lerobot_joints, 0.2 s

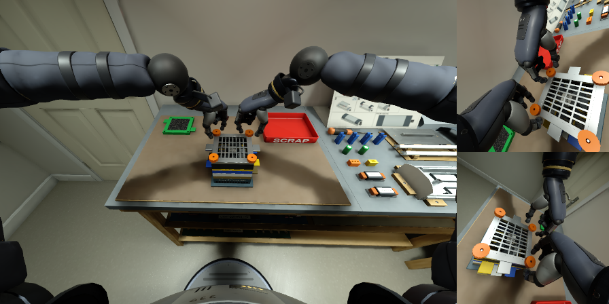R joints 109 42 -98 105 111 -55 -12, 500 -67 153, 1 0 -100, 32 95 0, 22, tips 15 21 124, 15 72 125, 6 44 74, -10 40 66, -21 39 59. L joints 116 36 -103 113 86 -55 42, 501 36 153, 0 1 -100, -77 64 1, 21, tips 15 -22 124, 15 -73 125, 6 -43 74, -10 -40 66, -21 -39 60. Torso joints 617. Base. Head 0 48. Camera 129 0 466, 67 0 -74, 0 -100 0
{"right_j1.pos": 108.5, "right_j2.pos": 42.4, "right_j3.pos": -97.7, "right_j4.pos": 104.8, "right_j5.pos": 111.0, "right_j6.pos": -54.8, "right_j7.pos": -11.8, "right_grip.pos": 23, "right_thumb_x.pos": 15.0, "right_thumb_y.pos": 21.5, "right_thumb_z.pos": 124.2, "right_index_x.pos": 15.5, "right_index_y.pos": 72.5, "right_index_z.pos": 125.2, "right_middle_x.pos": 5.8, "right_middle_y.pos": 43.7, "right_middle_z.pos": 74.0, "right_ring_x.pos": -9.8, "right_ring_y.pos": 40.2, "right_ring_z.pos": 65.8, "right_little_x.pos": -21.4, "right_little_y.pos": 39.4, "right_little_z.pos": 59.4, "left_j1.pos": 115.6, "left_j2.pos": 35.9, "left_j3.pos": -103.4, "left_j4.pos": 112.6, "left_j5.pos": 85.7, "left_j6.pos": -55.2, "left_j7.pos": 42.2, "left_grip.pos": 22, "left_thumb_x.pos": 14.9, "left_thumb_y.pos": -21.5, "left_thumb_z.pos": 123.9, "left_index_x.pos": 15.3, "left_index_y.pos": -72.8, "left_index_z.pos": 125.2, "left_middle_x.pos": 6.4, "left_middle_y.pos": -43.1, "left_middle_z.pos": 74.1, "left_ring_x.pos": -9.8, "left_ring_y.pos": -40.1, "left_ring_z.pos": 65.6, "left_little_x.pos": -21.3, "left_little_y.pos": -39.0, "left_little_z.pos": 59.6, "t1.pos": 616.6, "forward.pos": 0.0, "left.pos": 0.0, "turn_left.pos": 0.0, "pan.pos": -0.1, "tilt.pos": 48.0}

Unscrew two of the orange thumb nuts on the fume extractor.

{"right_j1.pos": 115.2, "right_j2.pos": 42.7, "right_j3.pos": -104.3, "right_j4.pos": 112.4, "right_j5.pos": 95.5, "right_j6.pos": -50.6, "right_j7.pos": 20.8, "right_grip.pos": 23, "right_thumb_x.pos": 15.5, "right_thumb_y.pos": 21.9, "right_thumb_z.pos": 124.2, "right_index_x.pos": 15.3, "right_index_y.pos": 72.5, "right_index_z.pos": 125.1, "right_middle_x.pos": 5.7, "right_middle_y.pos": 43.7, "right_middle_z.pos": 74.1, "right_ring_x.pos": -9.9, "right_ring_y.pos": 40.4, "right_ring_z.pos": 65.2, "right_little_x.pos": -21.2, "right_little_y.pos": 39.5, "right_little_z.pos": 59.5, "left_j1.pos": 109.5, "left_j2.pos": 38.1, "left_j3.pos": -98.1, "left_j4.pos": 106.8, "left_j5.pos": 100.0, "left_j6.pos": -53.0, "left_j7.pos": 9.4, "left_grip.pos": 22, "left_thumb_x.pos": 15.0, "left_thumb_y.pos": -21.3, "left_thumb_z.pos": 123.9, "left_index_x.pos": 15.2, "left_index_y.pos": -73.2, "left_index_z.pos": 125.6, "left_middle_x.pos": 6.3, "left_middle_y.pos": -43.1, "left_middle_z.pos": 74.3, "left_ring_x.pos": -9.9, "left_ring_y.pos": -39.9, "left_ring_z.pos": 66.0, "left_little_x.pos": -20.8, "left_little_y.pos": -39.0, "left_little_z.pos": 59.1, "t1.pos": 616.6, "forward.pos": -0.1, "left.pos": 0.0, "turn_left.pos": 0.0, "pan.pos": -0.1, "tilt.pos": 48.0}
